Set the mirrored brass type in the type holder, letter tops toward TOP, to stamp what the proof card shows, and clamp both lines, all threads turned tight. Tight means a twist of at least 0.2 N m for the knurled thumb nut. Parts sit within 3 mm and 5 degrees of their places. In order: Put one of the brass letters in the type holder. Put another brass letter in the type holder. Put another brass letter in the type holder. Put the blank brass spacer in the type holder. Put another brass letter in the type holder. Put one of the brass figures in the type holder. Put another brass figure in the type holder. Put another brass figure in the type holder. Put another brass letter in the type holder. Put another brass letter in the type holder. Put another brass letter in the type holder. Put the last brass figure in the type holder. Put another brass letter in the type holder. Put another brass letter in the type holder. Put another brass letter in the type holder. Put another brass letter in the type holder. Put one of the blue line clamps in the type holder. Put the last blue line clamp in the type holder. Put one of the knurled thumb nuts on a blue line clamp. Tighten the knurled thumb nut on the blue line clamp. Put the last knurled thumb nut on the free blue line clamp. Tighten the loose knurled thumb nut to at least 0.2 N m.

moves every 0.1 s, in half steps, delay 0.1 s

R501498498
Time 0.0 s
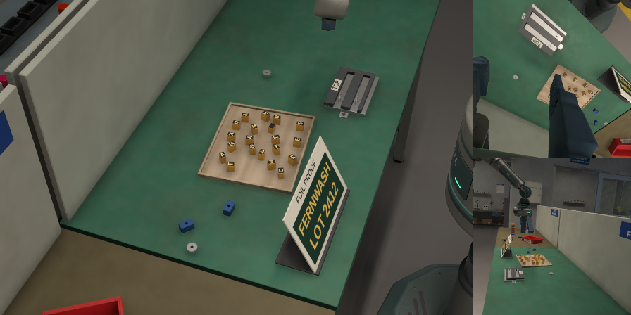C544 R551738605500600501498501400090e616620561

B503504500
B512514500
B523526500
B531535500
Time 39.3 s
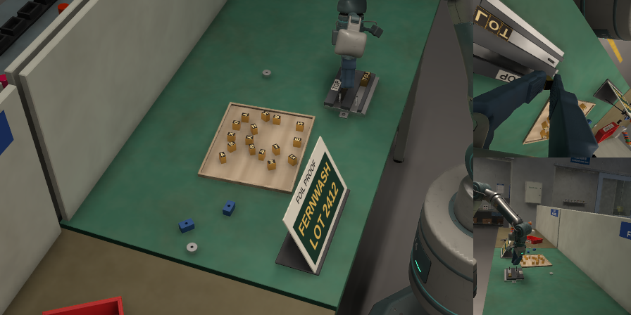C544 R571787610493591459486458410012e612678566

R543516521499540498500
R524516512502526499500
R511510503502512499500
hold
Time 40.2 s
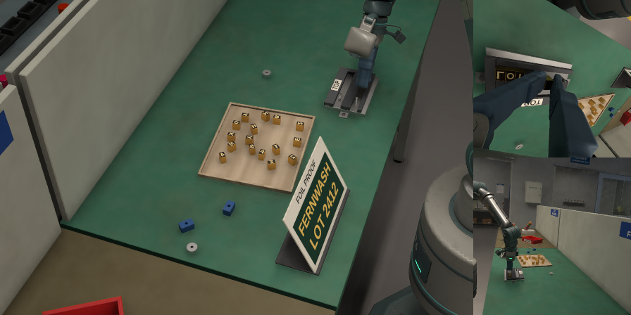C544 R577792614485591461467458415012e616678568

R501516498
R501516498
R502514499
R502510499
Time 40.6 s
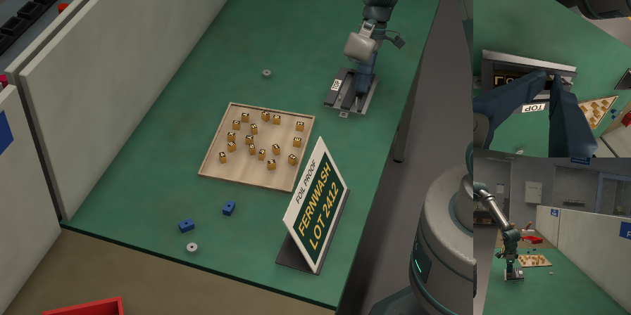C544 R577796614485591461467458415012e615679569

R501506498
hold
hold
R503500497500498500510
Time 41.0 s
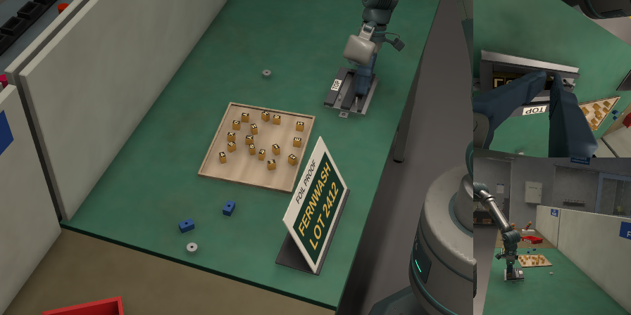C544 R577797614485591462467459415012e615680570

R503500497500498500504
hold
hold
R502500499
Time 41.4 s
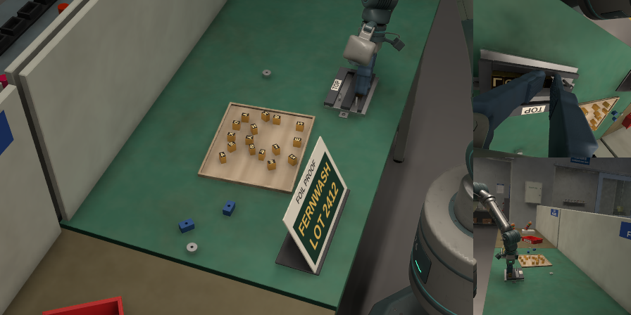C544 R577796614485591462468459415014e615679569

R502496499
R501492498
R501484498
R501474496
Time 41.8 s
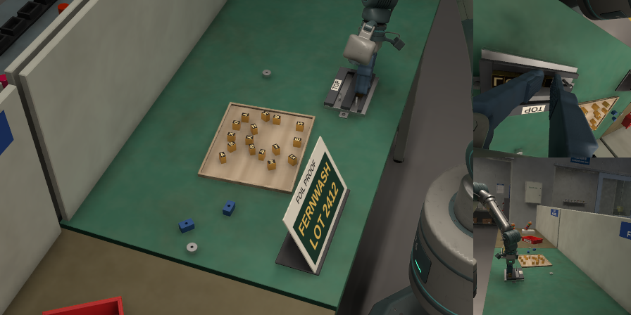C544 R577795613485591461468459415016e615679569

R494458493
R483450484
R457454464502500499500
R435468443503500497500
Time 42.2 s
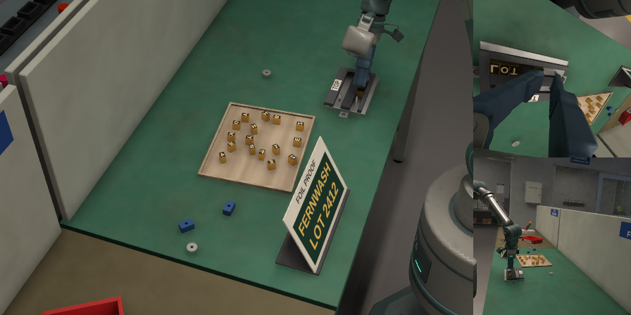C544 R573787610485591462467459415016e615676563

R415482430505500497500
R406490422506498498506
R403496418504498499500
R403498416504498499500
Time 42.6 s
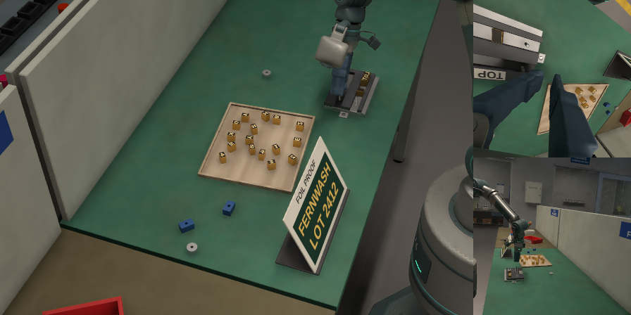C544 R551784593489593466467464413022e608673554

R403498418504500501500
R401498417504500501500
R403498416504498501500
R401500419504498499500
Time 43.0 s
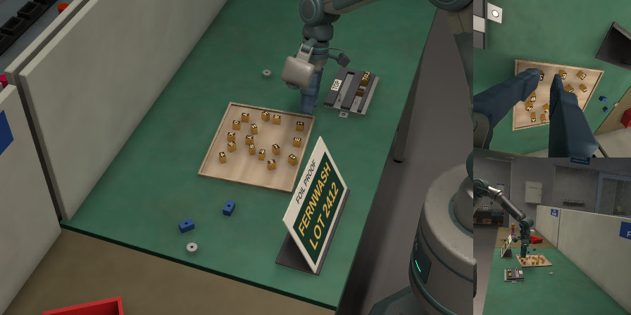C544 R533785578490594469468467411022e600673546

R401504419504500499500
R404510422504500501500
R420522433504498501500
R440530448
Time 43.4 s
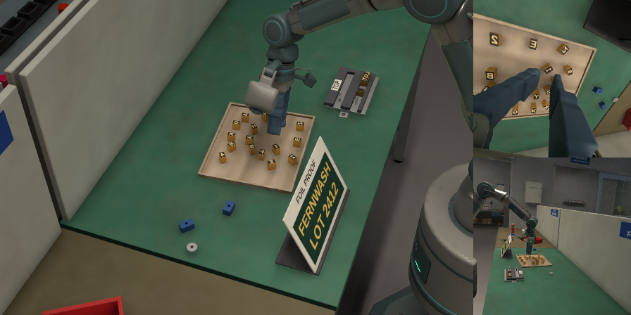C544 R514787562491596472468471410022e590676541

R464534468502500501500
R484528486
R497514495
R499504498
